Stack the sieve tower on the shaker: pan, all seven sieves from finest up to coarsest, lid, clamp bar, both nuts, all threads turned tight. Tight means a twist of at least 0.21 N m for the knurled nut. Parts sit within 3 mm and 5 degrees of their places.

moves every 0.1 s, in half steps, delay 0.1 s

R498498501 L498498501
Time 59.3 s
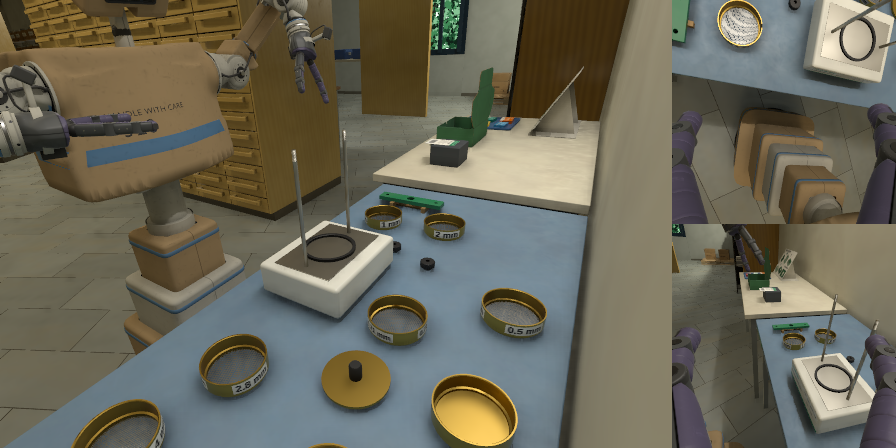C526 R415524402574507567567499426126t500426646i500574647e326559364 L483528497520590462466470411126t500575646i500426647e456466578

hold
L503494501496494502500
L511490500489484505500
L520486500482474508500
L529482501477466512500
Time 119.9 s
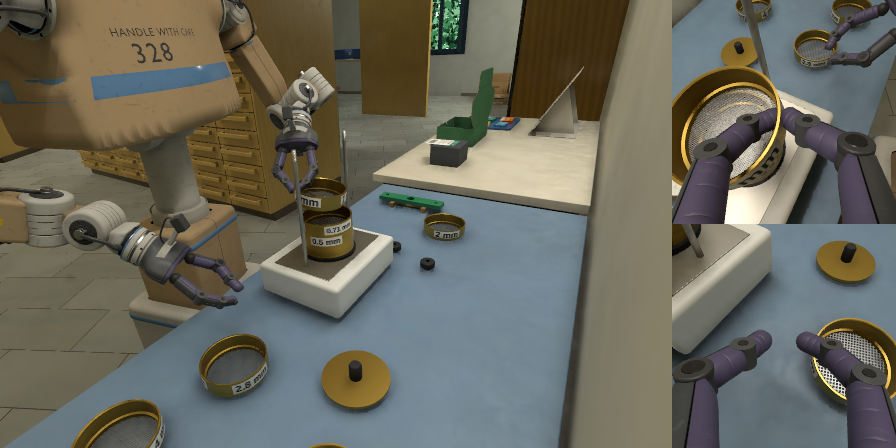C526 R450592375582557497496500400019t500482646i500517647e347534351 L477564419499560420400504505000t500504645i500492646e461543521

R498498501
hold
hold
L496504502499500498500
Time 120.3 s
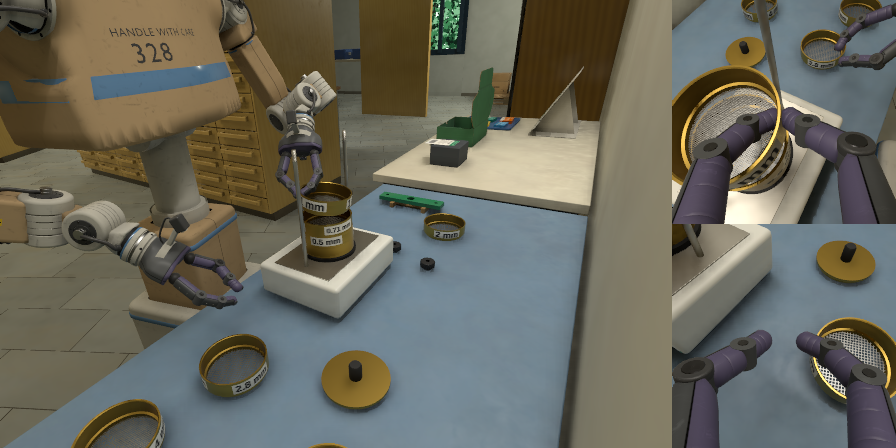C526 R450593375582557497496500400019t500482646i500517647e347534351 L478565418499560420400504504000t500504645i500492646e460543520

L494512500
L494516502499500498500
L497516503
L499512503
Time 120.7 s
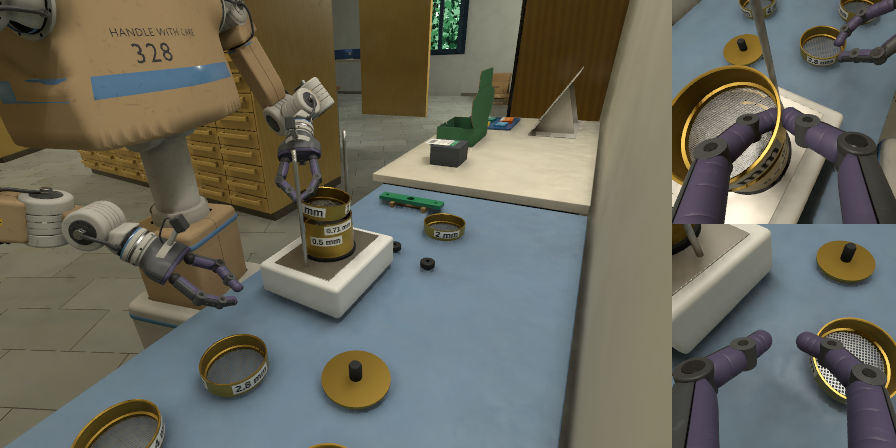C526 R450593375582557497496500400019t500482646i500517647e347534351 L477568418500560420400505504000t500504645i500492646e457545521

L500508500
L502506499
L504508500
L503510501
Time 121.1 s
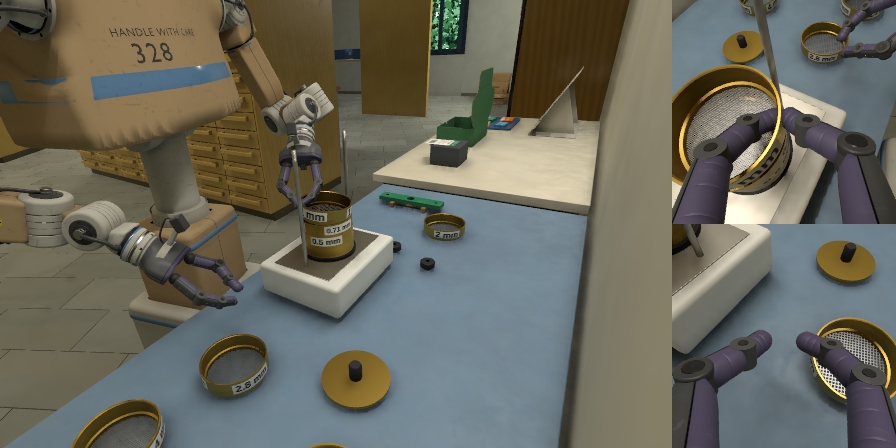C526 R450593375582557497496500400019t500482646i500517647e347534351 L478571418500560420400505504000t500504645i500492646e456545521

L499510503
L499506503
L498502501
L496498502
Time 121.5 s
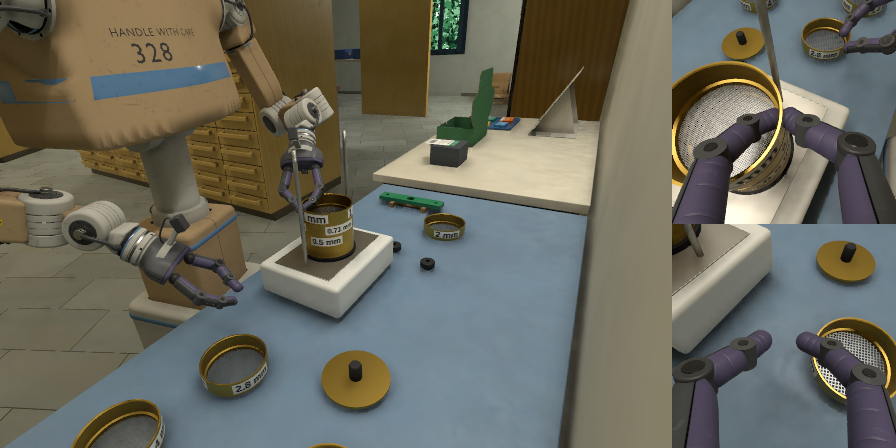C526 R450593375582557497496500400019t500482646i500517647e347534351 L478573418500560420400505504000t500504645i500492646e455545521

L496498502t500481489i500531480
L496498502t500493497i500512495
Lt500501500i500499500
Lt500503500i500497500
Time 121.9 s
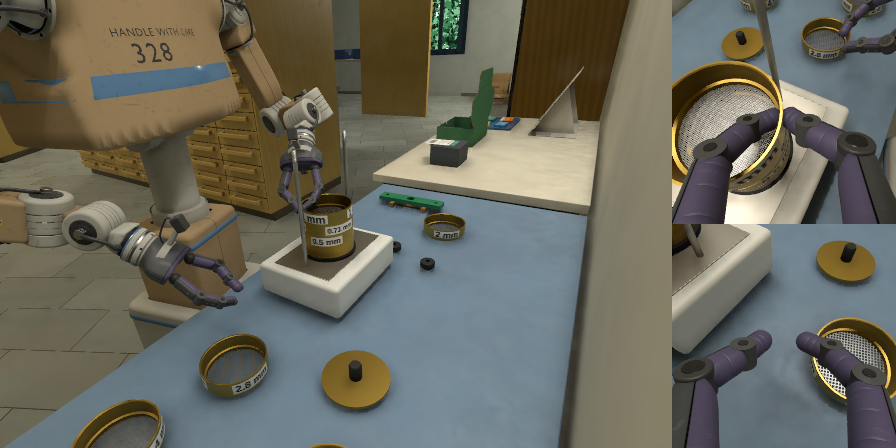C526 R450593375582557497496500400019t500482646i500517647e347534351 L477573418500560420400505504000t500506645i500491646e455545521

Lt500505500i500496500
Lt500509500i500494500
Li500494500
Li500497500
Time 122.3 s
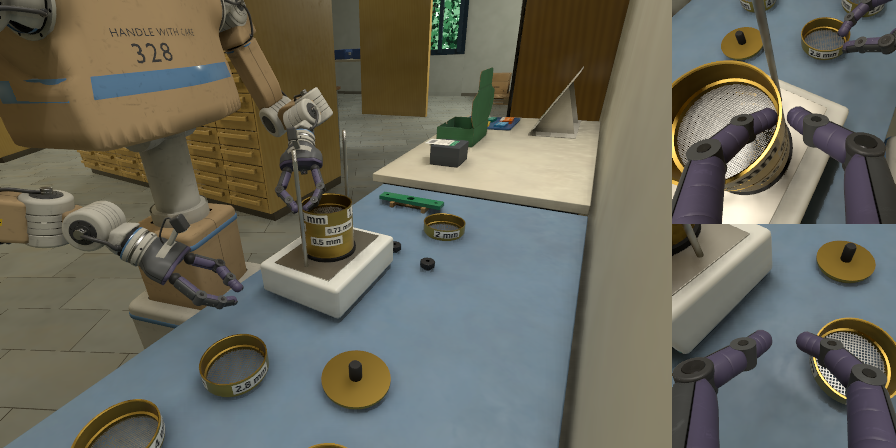C526 R450593375582557497496500400019t500482646i500517647e347534351 L477573418500560420400505504012t500514645i500485646e455545521

hold
hold
R493500473498512501500 L498488501t500501501i500499501
R487502443496522502500 L498476501
R475502426497528503500 L499464503
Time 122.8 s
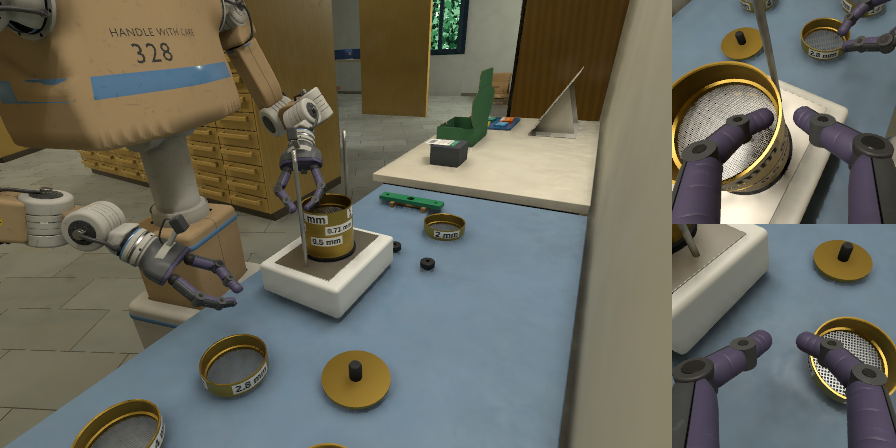C526 R449593371581558492490499400019t500482646i500517647e346534351 L477571418500560420400505504016t500516646i500484647e456545521

R466502419495530504500e485486495 L500458506500498500500t500501500
R458504416495532504500 L510460528500496500500
R454504417495532504500 L523468553498494501500
R451502419493530505500 L538486575499490503500
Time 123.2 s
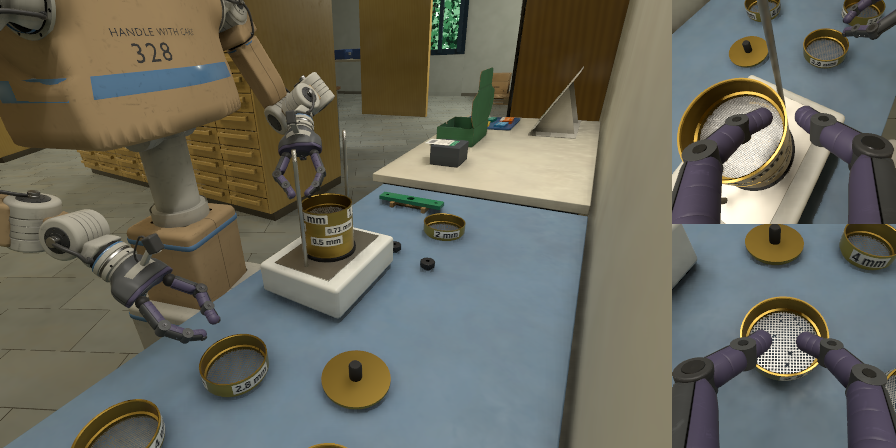C526 R441594352575560473469496405019t500482646i500517647e342530350 L479563422502560420400506502018t500517646i500483647e460542526

R453500424493528505500 L549508586499486503500
R464508439495522504500 L563526578497482503500
R477516460496514502500 L572538563497480503500
R487512479 L582546541498476501500
